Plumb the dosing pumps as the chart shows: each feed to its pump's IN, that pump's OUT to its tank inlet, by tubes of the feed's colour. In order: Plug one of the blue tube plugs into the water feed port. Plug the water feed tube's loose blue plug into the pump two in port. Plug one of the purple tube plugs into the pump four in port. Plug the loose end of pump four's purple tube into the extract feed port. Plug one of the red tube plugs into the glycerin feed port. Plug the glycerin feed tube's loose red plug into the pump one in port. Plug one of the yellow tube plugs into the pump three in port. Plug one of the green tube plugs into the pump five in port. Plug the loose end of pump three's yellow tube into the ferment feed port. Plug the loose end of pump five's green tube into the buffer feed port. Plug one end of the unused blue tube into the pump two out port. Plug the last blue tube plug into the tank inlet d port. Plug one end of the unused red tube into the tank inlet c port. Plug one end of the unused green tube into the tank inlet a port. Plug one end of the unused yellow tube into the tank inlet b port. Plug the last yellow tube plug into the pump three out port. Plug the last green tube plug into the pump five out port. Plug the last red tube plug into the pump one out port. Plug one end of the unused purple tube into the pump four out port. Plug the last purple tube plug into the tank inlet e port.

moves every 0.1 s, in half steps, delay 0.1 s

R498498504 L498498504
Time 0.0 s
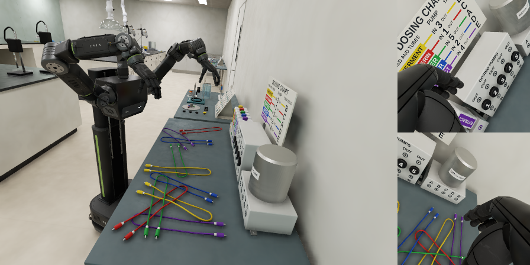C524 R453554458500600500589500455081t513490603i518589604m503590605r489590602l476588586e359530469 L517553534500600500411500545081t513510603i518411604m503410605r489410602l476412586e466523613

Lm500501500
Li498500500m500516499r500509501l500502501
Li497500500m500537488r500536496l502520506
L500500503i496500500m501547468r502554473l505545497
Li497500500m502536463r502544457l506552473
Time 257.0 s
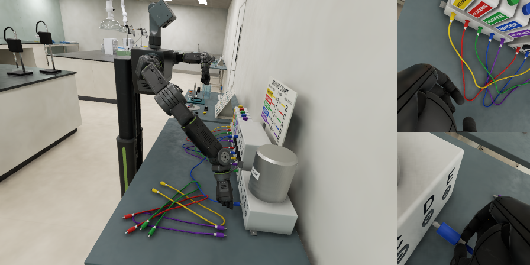C524 R545649410534592517492521402000t515531591i516544592m505538553r491536547l482535543e477553437 L514565611467532411456412485010t515477591i514444592m505464562r491466555l482467550e452539685

R506498498
R509498499499502496500
R512498499499502488500
R514492495500502486500
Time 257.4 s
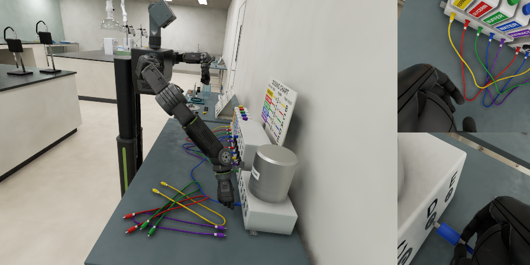C524 R546648410535592517492521402000t515531591i516544592m505538553r491536547l482535543e478553438 L514565611467532411456412485010t515477591i514444592m505464562r491466555l482467550e452539685

R513488494500502486500
R511488495t501508496i502492496
Rt501509495i502491494
R509496499t500510494i501490493
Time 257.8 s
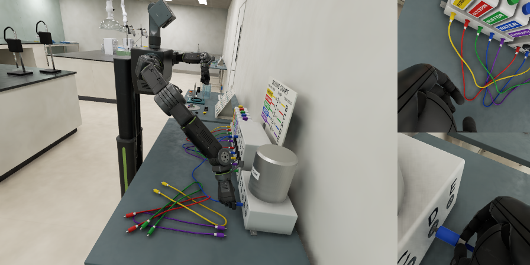C524 R547647409542589516492521403000t515531591i517544593m505538553r491536547l482535543e477553437 L514565611467532411455412485010t515477591i514444592m505464562r491466555l482467550e452539685

Rt500511494i500490493
Rt501513493i502489492
Ri502488492
R510498503
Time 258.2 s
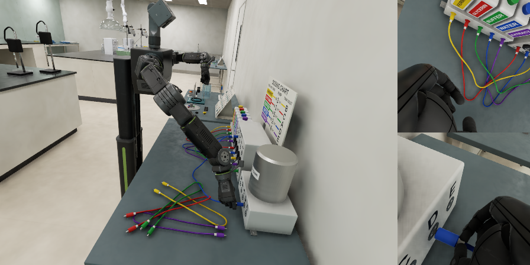C524 R548647408542589516492521402000t515531590i516544592m505538553r491536547l482535543e477553437 L514565611467532411456412485010t515477591i514444592m505464562r491466555l482467550e453539685

R515500504
R521502505
R526502506
R531500505
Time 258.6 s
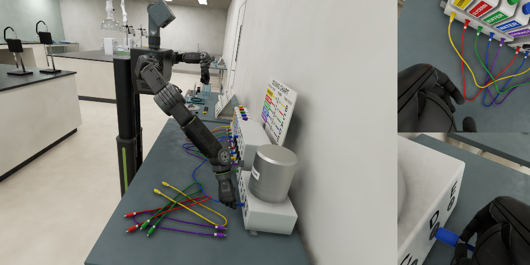C524 R548647409542589516492521402000t515531590i516544592m505538553r491536547l482535543e477553437 L513565611467532411455412485010t515477591i514444592m505464562r491466555l482467550e453539685

R530500504500500500500
R528498505
hold
hold
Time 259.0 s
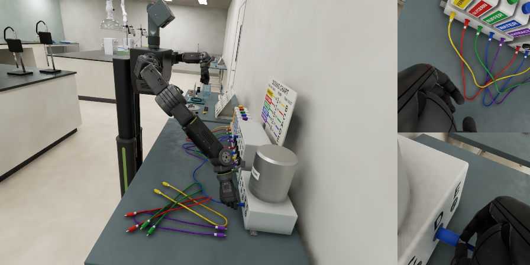C524 R549647408542589515492521402000t515531590i516544592m505538553r491536547l482535543e479554439 L513565611467532411455412485010t515477591i514444592m505464562r491466555l482467550e453539685

hold
R515498504
R505498504
R500498503
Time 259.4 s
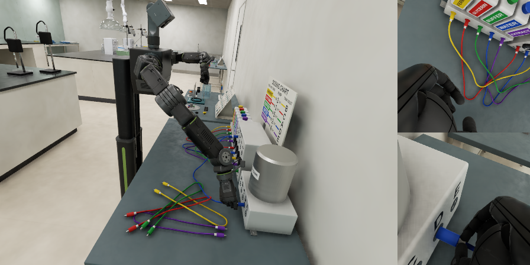C524 R549647408543589515492521402000t515532590i516544592m505538553r491536547l482535543e479554439 L513565611467532411455412485010t515477591i514444592m505464562r491466555l482467550e453539685

R497500502
Rt501507495i502493495m500500502r500500501l500500501
R498498501t500499499i500503499m500500504r500499505l501499505
Rt499492500i498510500m500499508l500499504
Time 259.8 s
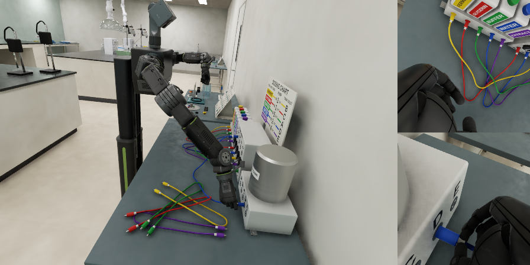C524 R549648408543589516492521402000t516531590i518544591m505538554r492536547l482535543e477554437 L514565611467532411456412485010t515477591i514444592m505464562r491466555l482467550e452539685

Rt498491501i496512501m500499507r500498507l501498506
Rt499492501i497511500m500500506r500499504
Rt500497500i499504500
Rm500500501r500500501l500500501
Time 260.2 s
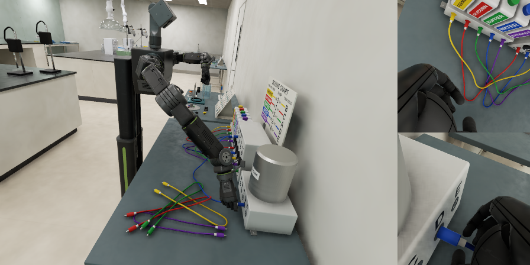C524 R549647409543589516493521402011t514523591i514557592m505537562r492534555l482533550e477554437 L514565611467532411456412485010t515477591i514444592m505464562r491466555l482467550e452539685

Ri500499500
Ri500499500
R494498502
R477486506
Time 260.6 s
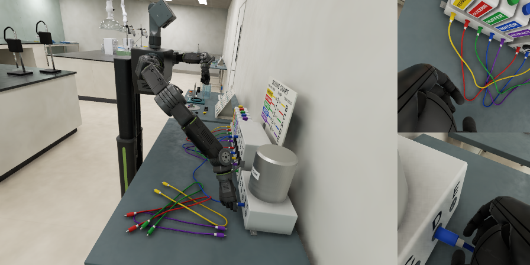C524 R549647408543589516493521403011t515523590i514556592m505537562r492534555l482533550e477553437 L514565611467532411456412485010t515477591i514444592m505464562r491466555l482467550e452539685

R456470514
R436448528505494497500
R425430543511486495500
R424420559519478492500
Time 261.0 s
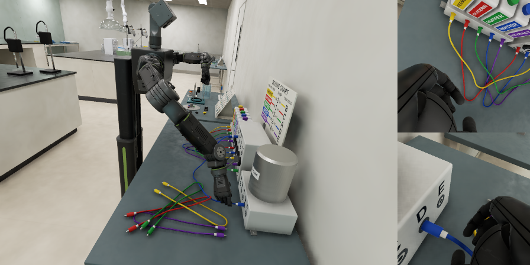C524 R541642411543589517494522403011t515523590i514556592m505537562r492534555l482533550e470549433 L514565611467532411456412485010t515477591i514444592m505464562r491466555l482467550e452539685

R432414570525472490500
R442414578529470489500
R450414582530466491500
R459414583531466492500
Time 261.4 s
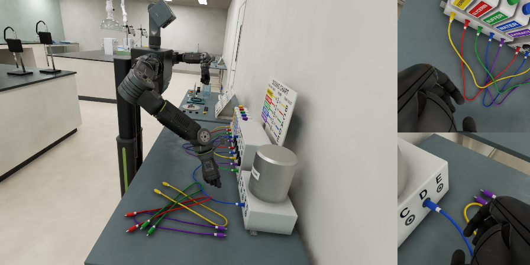C524 R530627423544583535510535407011t515523590i514556592m505537562r492534555l482533550e449542427 L514565611467532411456412485010t515477591i514444592m505464562r491466555l482467550e452539685

R462416584533464494500
R464418584535464497500
R467418585536464499500e438500510
R470418585534466500500
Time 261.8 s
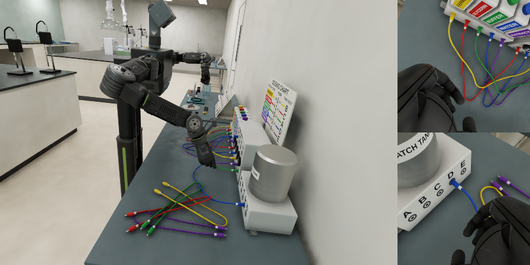C524 R524613438536573558528550418011t515523590i514556592m505537562r492534555l482533550e433539427 L514565611467532411456412485010t515477591i514444592m505464562r491466555l482467550e453539685

R471418587536466502500
R472418589535466504500
R471418590535466507500
R470416592534466510500
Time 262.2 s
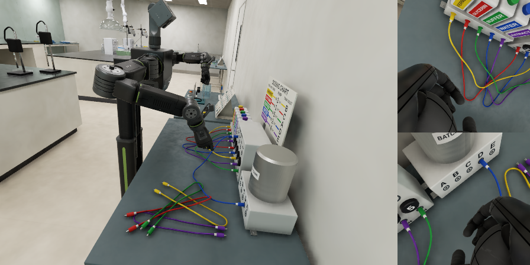C524 R518599453522561576541565436011t515523590i514556592m505537562r492534555l482533550e426539428 L514565611467532411456412485010t515477591i514444592m505464562r491466555l482467550e453539685

R470414592534466513500
R468412594530466515500
R468412594529468516500
R468412594527470517500
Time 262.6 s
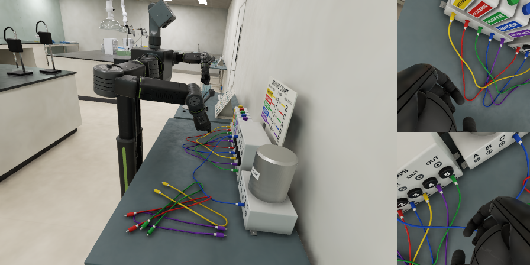C524 R513584469502547588545578457011t515523590i514556592m505537562r492534555l482533550e425539428 L514565611467532411456412485010t515477591i514444592m505464562r491466555l482467550e453539685

R470414592524472517500
R472422581519478516500
R476436569514484512500
R480452551509490509500
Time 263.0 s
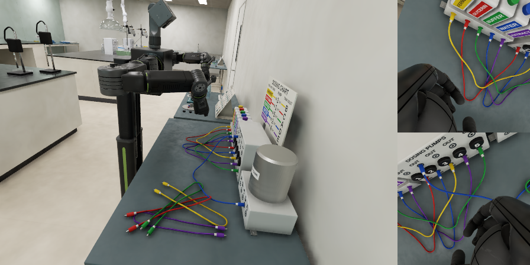C524 R507570484486535592542587474011t515523590i514556592m505537562r492534555l482533550e430538427 L514565611467532411456412485010t515477591i514444592m505464562r491466555l482467550e453539685

R486466535505494504500
R490480520
hold
hold
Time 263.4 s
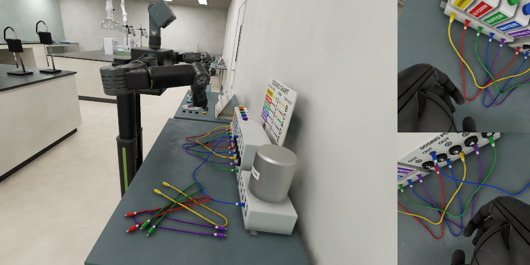C524 R505565490482532593541588477011t515523590i514556592m505537562r492534555l482533550e432537427 L514565611467532411456412485010t515477591i514444592m505464562r491466555l482467550e453539685

hold
hold
B499496500
B497489500
B495480500
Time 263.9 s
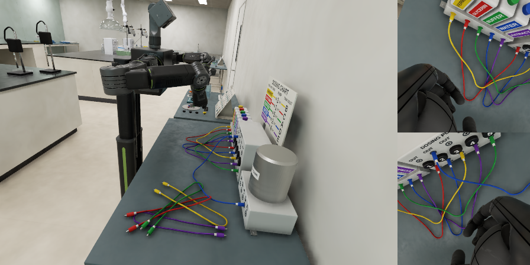C524 R505565490481532593541588477011t515523590i514556592m505537562r492534555l482533550e432537427 L514565611467532411456412485010t515477591i514444592m505464562r491466555l482467550e452539685

B493472500
B492465500
B490458500
R499500498 B488452500
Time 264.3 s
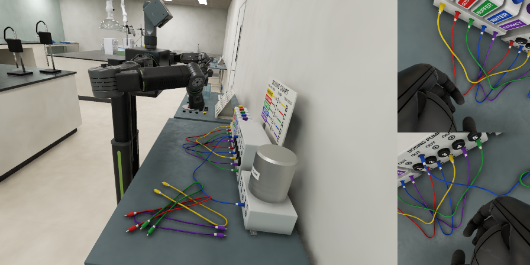C524 R500565476481532593541588478011t515523590i514556592m505537562r492534555l482533550e428537415 L510565598467532411456412485010t515477591i514444592m505464562r491466555l482467550e449539674

B487447500
B486442501
B485439501
B485436500
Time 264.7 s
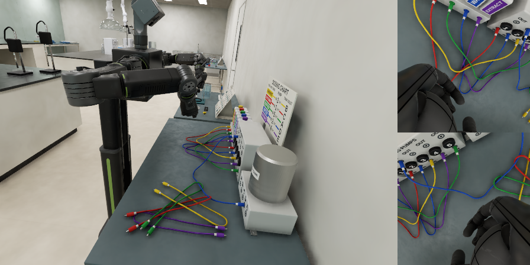C524 R493565453481532593541588478011t515523590i514556592m505537562r492534555l482533550e422537393 L502565575467532411456412485010t515477591i514444592m505464562r491466555l482467550e441539651

B485435500
B484434500
B484435500
B484436500
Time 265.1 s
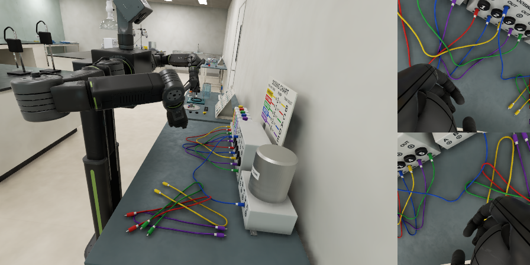C524 R485565425481532593541588478011t515523590i514556592m505537562r492534555l482533550e413537365 L494565546467532411456412485010t515477591i514444592m505464562r491466555l482467550e433539623

B485439500
B486443500
B488447500
B489452500
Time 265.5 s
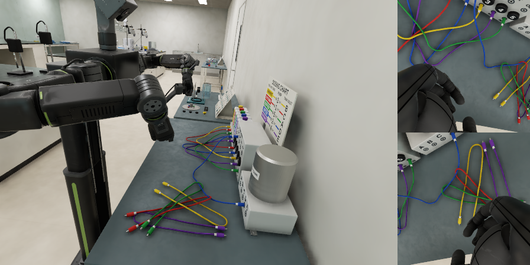C524 R476565398481532593541588478011t515523590i514556592m505537562r492534555l482533550e405537338 L485565519467532411456412484010t515477591i514444592m505464562r491466555l482467550e424539597

B490458500
B491466500
B493473501
B495480501
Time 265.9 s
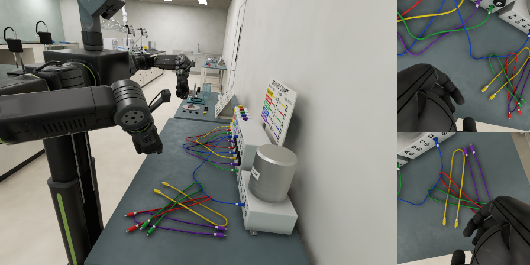C524 R471565381481532593541589478011t515523590i514556592m505537562r492534555l482533550e399537320 L480565502467532411456412484010t515477591i514444592m505464562r491466555l482467550e419539578

B497488500
hold
hold
hold
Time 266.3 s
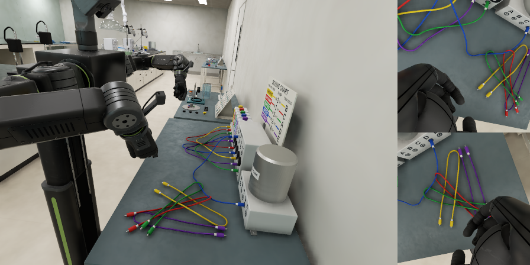C524 R470565377481532593541588478011t515523590i514556592m505537562r492534555l482533550e397537314 L478565498467532411456412484010t515477591i514444592m505464562r491466555l482467550e416539573

hold
hold
hold
L503508476
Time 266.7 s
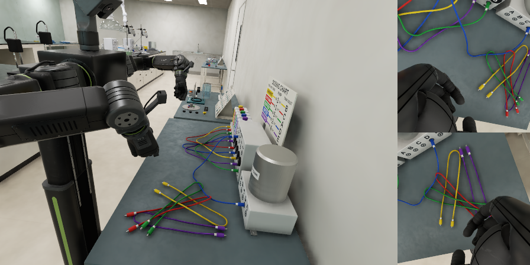C524 R470565378481532593541588478011t515523590i514556592m505537562r492534555l482533550e397537314 L478565499467532411456412485010t515477591i514444592m505464562r491466555l482467550e417539573

L509522454502502499500
L517538424504512492500
L521548402507522485500
L522554386509532479500
